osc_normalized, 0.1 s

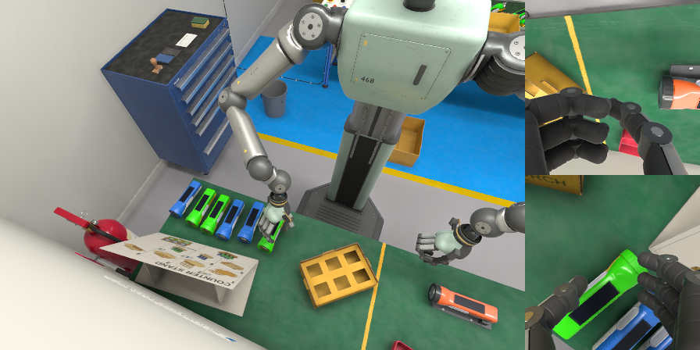R 491 -182 912, 35 9 -93, 80 -54 25, 52, tips 0 -36 145, 23 34 146, 0 34 146, -23 34 147. L 381 303 945, 25 -21 -94, 12 98 -19, 0, tips 0 1 145, 23 -11 109, 0 -11 108, -23 -10 108. Base. Camera 808 4 1872, -45 -30 -84, -45 89 -8

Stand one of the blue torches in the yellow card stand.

[0.002, -0.081, -0.007, 0.059, 0.018, -0.157, 0.17, 0.000, 0.000, 0.000, 0.000, 0.000, 0.000, 0.000, 0.000, 0.000, 0.000, 0.000, 0.000, 0.000, 0.000, 0.000, 0.000, 0.000, 0.000, 1.00, 0.000, 0.000, 0.000, 0.000, 0.000, 0.000, 0.000, 0.000, 0.000, 0.000, 0.000, 0.000, 0.000, 0.000, 0.000]
